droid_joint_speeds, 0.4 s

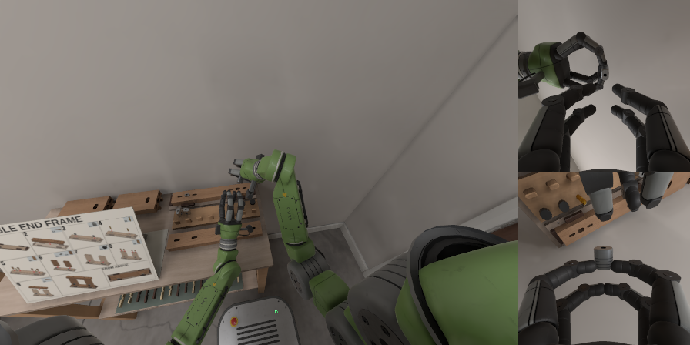R joints -15 -6 41 109 148 123 86, 544 -27 1102, 62 36 -70, 11 84 53, 17, tips 19 -16 130, 18 17 130, -18 6 130, -18 -6 130. L joints -35 -34 29 85 10 56 -76, 468 22 1075, 81 -19 55, 58 39 -72, 23, tips 18 19 146, 18 -19 147, -18 -19 147, -18 20 146. Torso joints 747. Base. Camera 109 -13 1592, 65 -11 -75, -17 -98 0

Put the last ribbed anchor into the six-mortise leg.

[0.00, 0.01, 0.02, 0.00, -0.02, 0.03, -0.01, 0.98, 0.000, 0.000, 0.000, 0.000, 0.000, 0.000, 0.000, 0.000, 0.000, 0.000, 0.000, 0.000, 0.06, 0.11, 0.04, -0.02, 0.01, -0.20, 0.08, 0.82, 0.000, 0.000, 0.000, 0.000, 0.000, 0.000, 0.000, 0.000, 0.000, 0.000, 0.000, 0.000, -0.006, 0.000, 0.000, 0.000]
